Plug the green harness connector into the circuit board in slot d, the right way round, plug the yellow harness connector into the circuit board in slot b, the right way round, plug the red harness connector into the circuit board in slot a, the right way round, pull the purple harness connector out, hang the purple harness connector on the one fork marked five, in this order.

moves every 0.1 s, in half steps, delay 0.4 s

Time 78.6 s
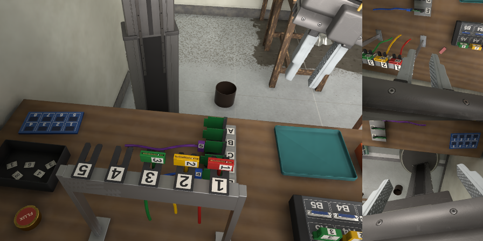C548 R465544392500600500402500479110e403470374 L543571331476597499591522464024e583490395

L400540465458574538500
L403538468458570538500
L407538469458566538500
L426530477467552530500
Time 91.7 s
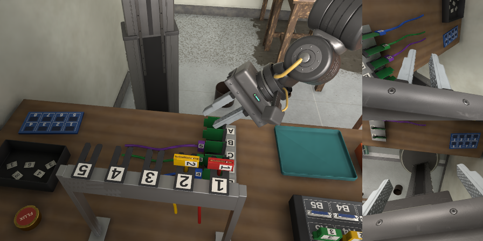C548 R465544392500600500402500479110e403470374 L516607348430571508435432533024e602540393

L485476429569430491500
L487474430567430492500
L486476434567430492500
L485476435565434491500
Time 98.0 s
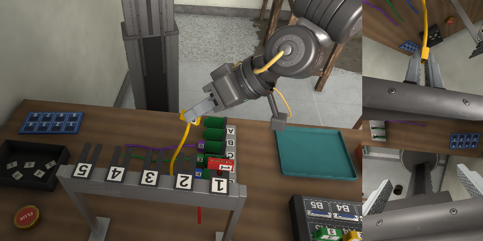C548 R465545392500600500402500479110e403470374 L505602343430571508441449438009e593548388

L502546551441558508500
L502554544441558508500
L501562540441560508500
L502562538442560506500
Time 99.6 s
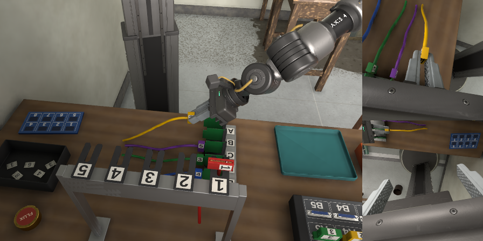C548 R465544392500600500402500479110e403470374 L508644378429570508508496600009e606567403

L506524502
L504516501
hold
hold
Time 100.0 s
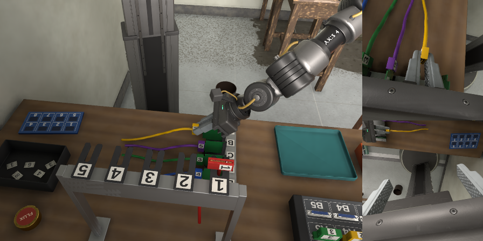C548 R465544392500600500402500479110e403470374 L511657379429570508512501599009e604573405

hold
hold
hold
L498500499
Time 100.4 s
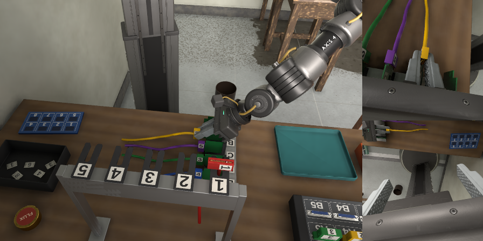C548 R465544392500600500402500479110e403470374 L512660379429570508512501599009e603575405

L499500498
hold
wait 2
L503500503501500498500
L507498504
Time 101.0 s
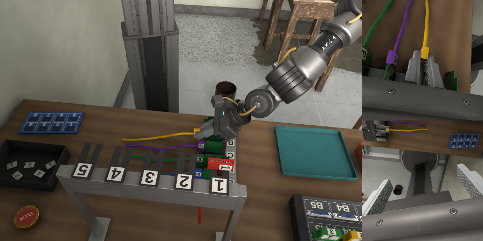C548 R465544392500600500402500479110e403470374 L512660378429570508512501599009e603575405

L510500503
hold
L504500501
L504500501
L506500502
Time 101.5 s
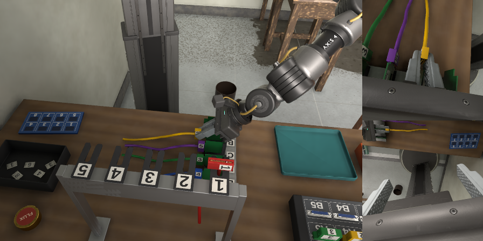C548 R465544392500600500402500479110e403470374 L513660378430571508512500599009e604575405

L508502500
L513502499
L517502499
L520502497499500498500
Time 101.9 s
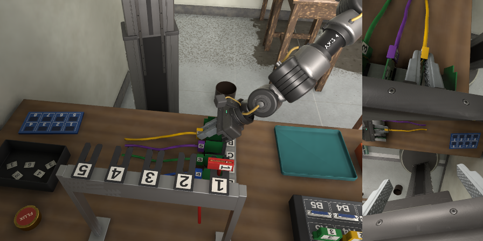C548 R465544392500600500402500479110e403470374 L514660378430571508512500599009e604574405

L523502498499500496500
L528502498
L530502496499498496500
L528502498
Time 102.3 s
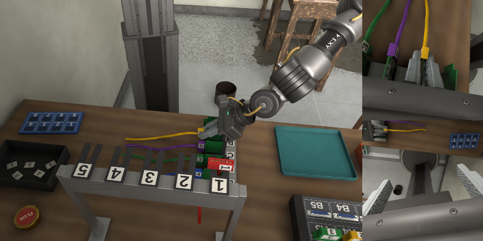C548 R464545392500600500402500479110e403470374 L515660378429570509513500599009e605574406

hold
hold
hold
L517502499
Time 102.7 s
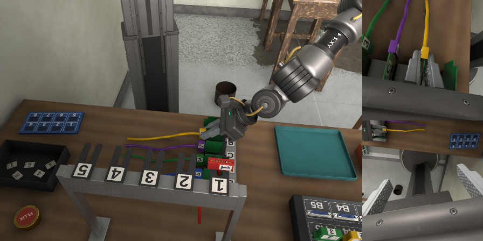C548 R464545392500600500402500479110e403470374 L516660378430571509513501599009e605574406

L508502500
L502502501
L493502502500500500500
hold
hold
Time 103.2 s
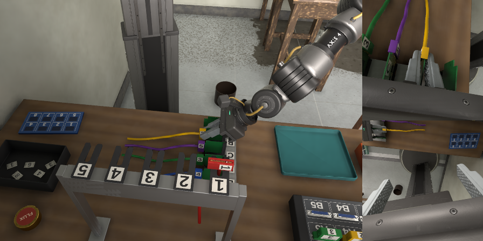C548 R464544392500600500402500479110e403470374 L516660378430571509513501599009e606574406

hold
L498500501 B500500500
hold
hold
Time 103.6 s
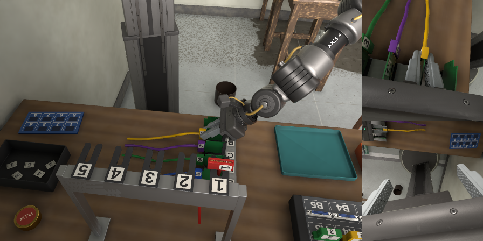C548 R465544392500600500402500479110e404470374 L516660378430571508512501599009e605574406

hold
L498500501500500500515
hold
hold
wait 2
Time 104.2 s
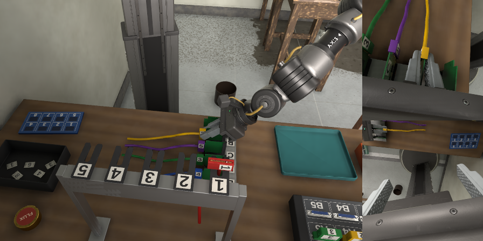C548 R465544392500600500402500479110e404470374 L516660378430571508512500599009e605574406

hold
hold
L501490502
L504474501
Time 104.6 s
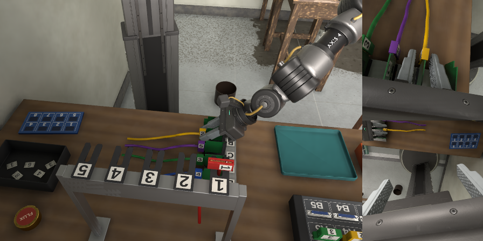C548 R465544392500600500402500479110e404470374 L516660378430571508512500599024e605574406

L511448499502496499500
L516428496509490498500
L515416490524476496500
L511410484541460495500
L504406478556446493500
L501402473564436494500
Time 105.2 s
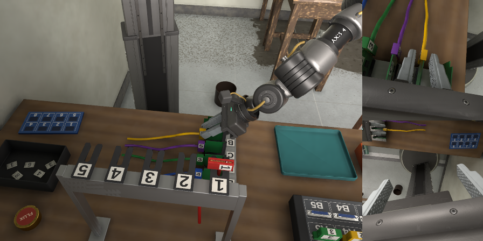C548 R465545392500600500402500479110e404470374 L517654378430571508511500599024e608570407

L498398472569432493500
L500398473569430491500
L499398475569430491500e497448482
L500402473569430493500e493450479
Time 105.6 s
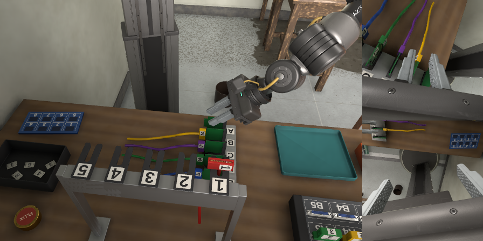C548 R465544392500600500402500479110e404470374 L520636374430571508485475596024e612561407

L499408460569430493500
L501424444569430493500
L502444421569430493500
L503462403569432493500
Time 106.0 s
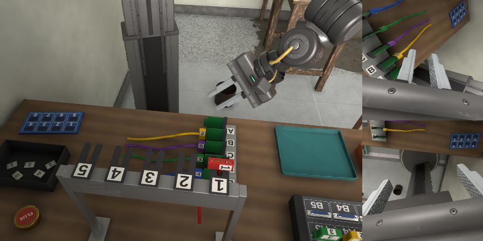C548 R465545392500600500402500479110e404470374 L520615368430571508444439556024e614552406

L502470390571430491500
L504476387569430491500
L504476387569430491500
L502478390567432490500e373448422
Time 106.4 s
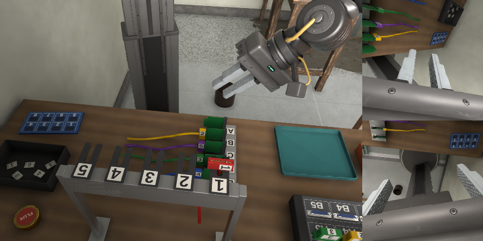C548 R465544392500600500402500479110e404470374 L521599357430571508429431490024e610544401

L501480402561438491500e360438430
L503482411555442491500e347444439
L503484430541454493500e358470457
L502486449529466494500
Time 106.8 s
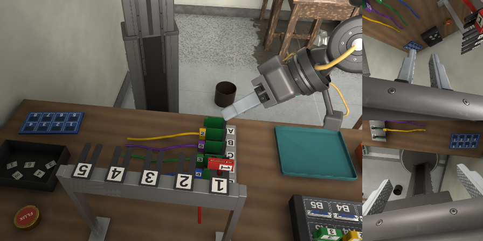C548 R465545392500600500402500479110e404470374 L522594336430571509442451435024e595538388

L503492474516480494500
hold
hold
hold
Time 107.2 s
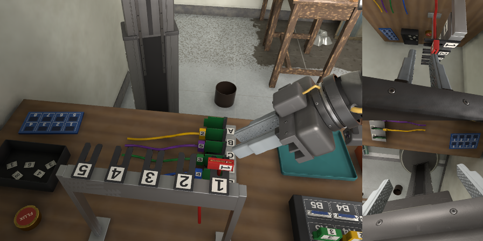C548 R465544392500600500402500479110e404470374 L523589314429570510479493402024e569528377

hold
hold
hold
L497504512
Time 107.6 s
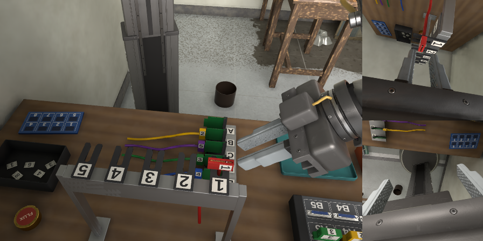C548 R465544392500600500402500479110e404470374 L523587310430571509488500401024e560528375

L496504513
hold
hold
hold
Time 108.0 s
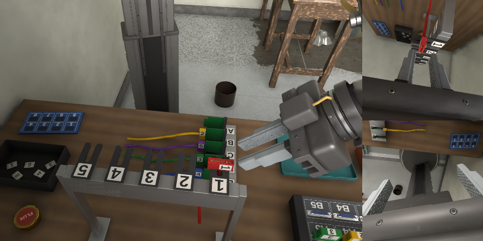C548 R465545392500600500402500479110e404470374 L523588310430571509488500401024e560528375

L487512511
L476522512499500502500
L471528513
L473526513
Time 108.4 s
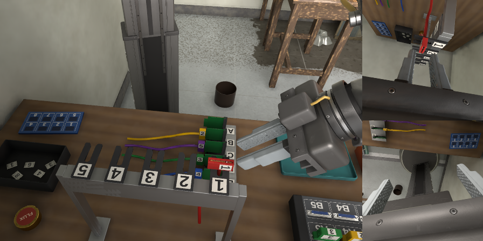C548 R465544392500600500402500479110e404470374 L523588310430571509488500401024e561528375

L478524512
L480518513
L484512512
L488510511
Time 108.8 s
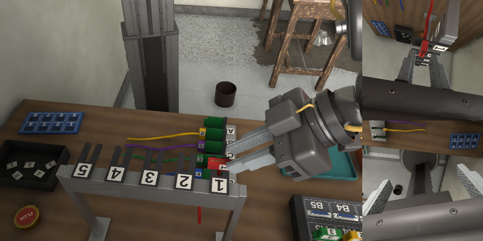C548 R465545392500600500402500479110e404470374 L519592311430571509487500401024e560530374

hold
hold
hold
hold
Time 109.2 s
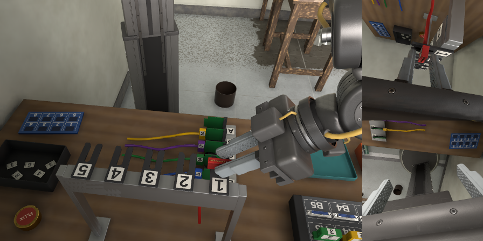C548 R465544392500600500402500479110e404470374 L516595311430571509487500401024e559533374

L499500510
L501498511
hold
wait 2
L497502512500500500476
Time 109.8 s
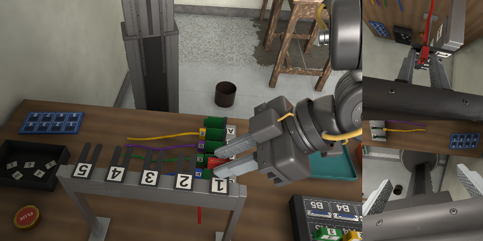C548 R465544392500600500402500479110e404470374 L515596311430571509487500401024e559533374

hold
hold
hold
hold
hold
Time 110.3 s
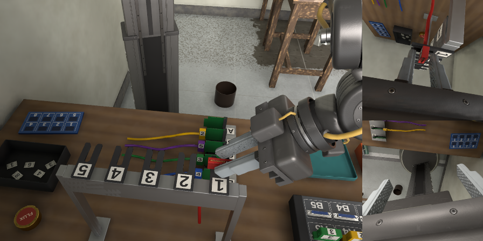C548 R465544392500600500402500479110e404470374 L516595311430571509487500401020e559533374

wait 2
L499498516e490506497
L499494525e508502502
L502496544e557506512
L503500563499502502500e597516524
L505502578489510503500e613534535
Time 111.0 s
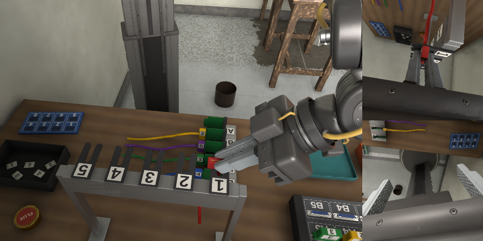C548 R465545392500600500402500479110e404470374 L516595311430571509487500401009e559533374

L502508586478522504500e599536539
L496514586463538506500e579536537
L488526586450552506500e563532533
L484528583444558507500
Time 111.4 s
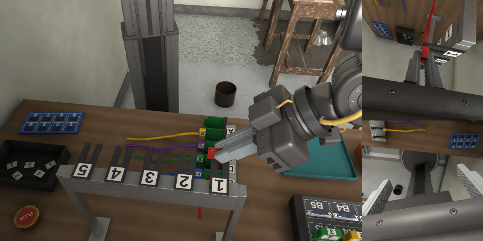C548 R464545392500600500402500479110e404470374 L516594315430571509487500401009e572534377

L486530585442560506500
L488528586441560508500
L490528587441560508500
L490528585441560508500
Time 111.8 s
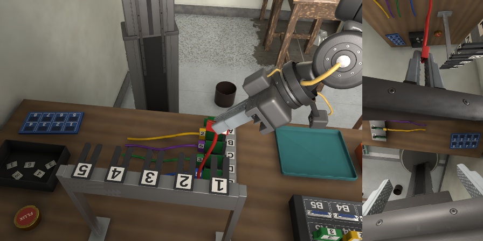C548 R465544392500600500402500479110e404470373 L516597333430571508465475410009e592542387

L488528584442560506500
L490532578442560506500
L490538572442558506500
L492548564441558508500
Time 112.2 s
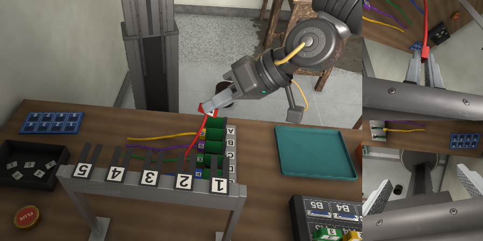C548 R465545392500600500402500479110e404470373 L514603350430571508436442449009e603546394

L492554556441560508500
L494560550441560508500e504524509
L493562546440560508500e502526509
L494564544440558506500
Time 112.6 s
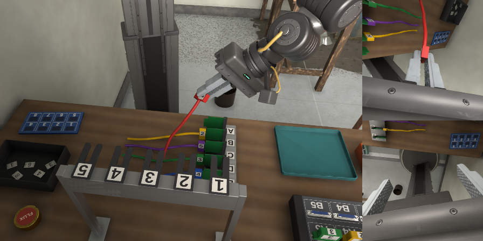C548 R465544392500600500402500479110e404470373 L512608364430571508429430499009e609550400

L493566546440560506500
L493564546442558506500
L493564546441558508500
L496564543444556507500
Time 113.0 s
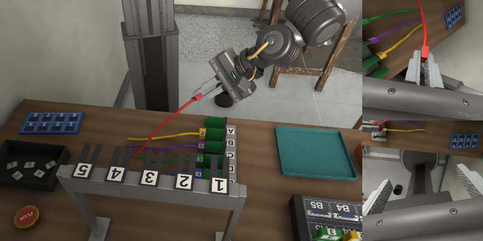C548 R465545392500600500402500479110e404470373 L511619375429570508444437555009e611555404

L499566539448550506500
L505568526463536504500
L512570516479522502500e491532508
L515566506489510501500e490520499
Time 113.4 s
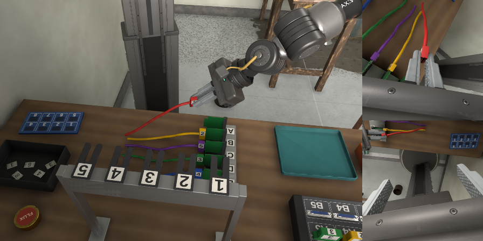C548 R465544392500600500402500479110e404470373 L509632384430571509478467592009e611563406

L516560503e490518499
L513550499e490518499
L508538500
L506524502
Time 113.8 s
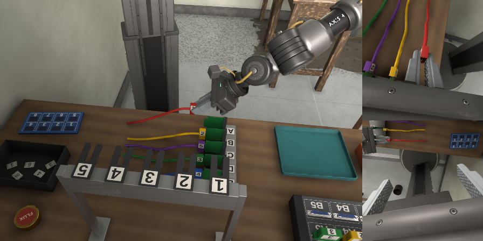C548 R465544392500600500402500479110e404470373 L511648390430571509510498599009e610571409

L504516501
hold
hold
hold
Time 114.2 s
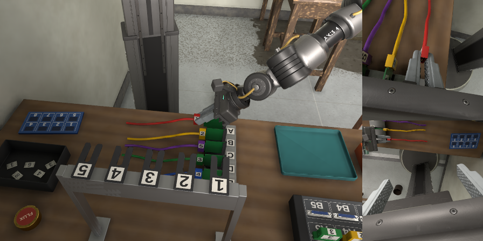C548 R465545392500600500402500479110e404470374 L513658390429570508512500599009e609574410

hold
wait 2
L499502498
hold
hold
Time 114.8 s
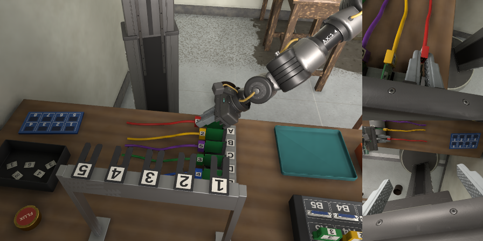C548 R465544392500600500402500479110e404470374 L514660390430570508512500599009e608575410

hold
L505500504498502499500
L513500504
L514500502498502499500
L510500501
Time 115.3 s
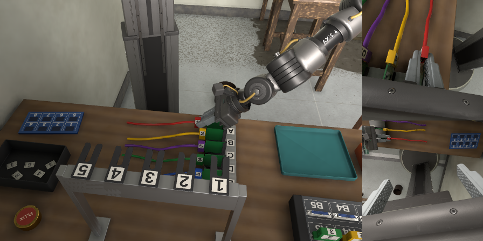C548 R465545392500600500402500479110e404470374 L514660389430570508512500599009e608575410

L506500500
L508502500
L512502501
L516502501
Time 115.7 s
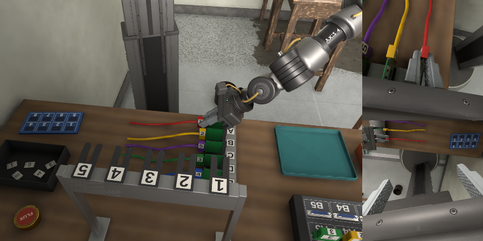C548 R465544392500600500402500479110e404470374 L516660389430571508513501599009e609574411

L519502499499500496500
L523502498
L528502498
L530502498
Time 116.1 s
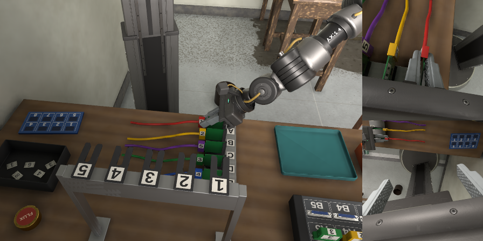C548 R464545392500600500402500479110e404470374 L517660389429570509513501599009e610574411

L525502499
hold
hold
hold
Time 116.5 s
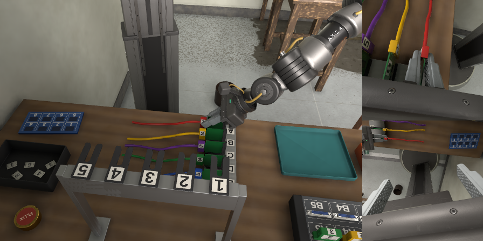C548 R464545392500600500402500479110e403470374 L518660389430571509514501599009e611574412

L516502501
L508502500
L501502502
L495502503500500500500
L493502502
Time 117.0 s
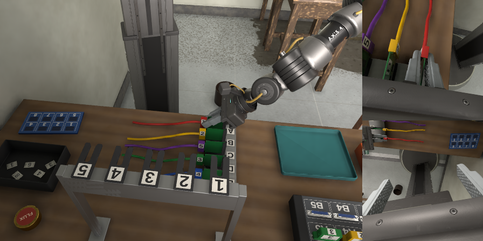C548 R464545392500600500402500479110e403470374 L518660389430571509514501599009e611573412

hold
hold
L498500501 B500500500
hold
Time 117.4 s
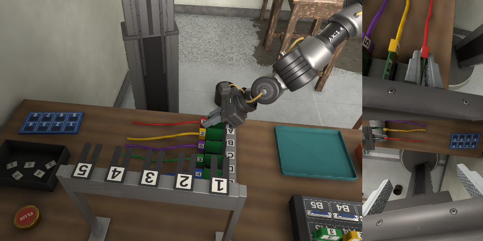C548 R465544392500600500402500479110e404470373 L518660389430571508513501599009e610574412

hold
hold
L499500502
hold
hold
hold
L499500502500500500515
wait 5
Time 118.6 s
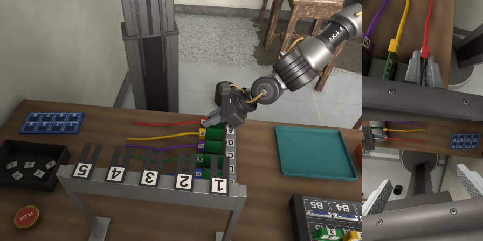C548 R465544392500600500402500479110e404470373 L518660389430571509513501599009e610574412

L495490503
L495474503
L498450501
L501436496
L498440477
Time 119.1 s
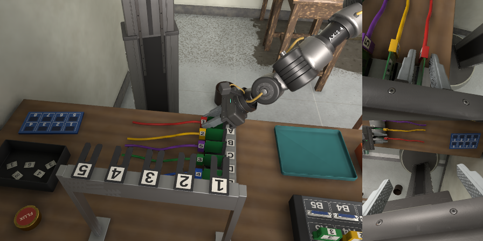C548 R465545392500600500402500479110e404470373 L518660389430571509513501599024e610573412

L492462454
L487484423502500501500
L483498408
L485510416
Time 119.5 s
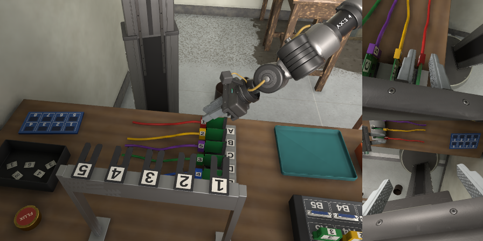C548 R465544392500600500402500479110e404470373 L518649388430571508513501599024e613568412

R497502503 L489522443
L495538474
L498552493
L499554502
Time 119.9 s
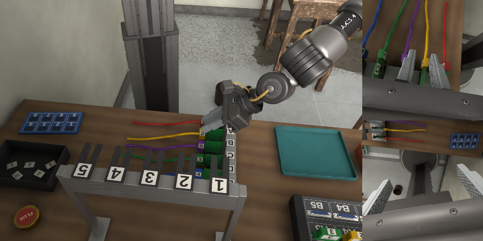C548 R465544392500600500402500479110e404470373 L516646372430570509513500599024e608565404

L499548502
L499534502
L499522502
hold
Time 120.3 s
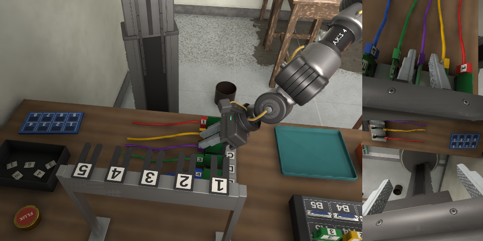C548 R465544392500600500402500479110e404470373 L515654367430570509513500599024e602568400

L499504504
hold
hold
hold
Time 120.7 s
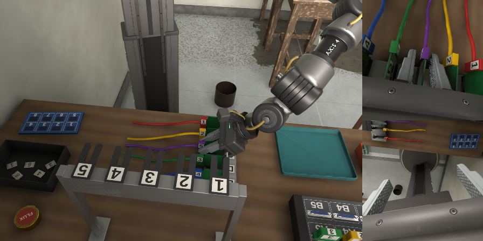C548 R465545392500600500402500479110e404470373 L515660367430570509513500599024e599573400

L499502502500500500476
hold
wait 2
L498500501
hold
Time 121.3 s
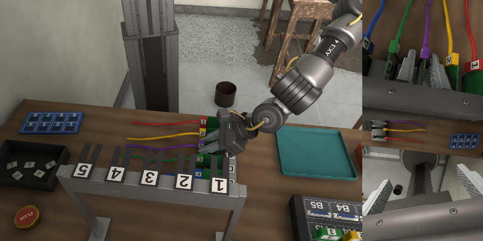C548 R465545392500600500402500479110e404470373 L515660367430571509513501599024e599573400

hold
hold
L493500502
L489500503
L482500503
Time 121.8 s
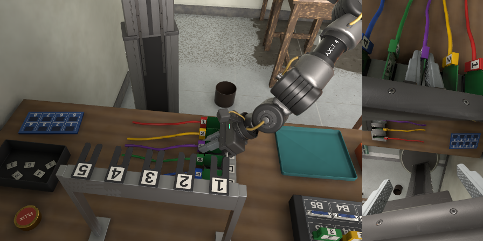C548 R465544392500600500402500479110e404470373 L515660367430570509513500599009e599573400

L478500504500500500500
L476500505
L474500505
L472500504
L474500505
hold
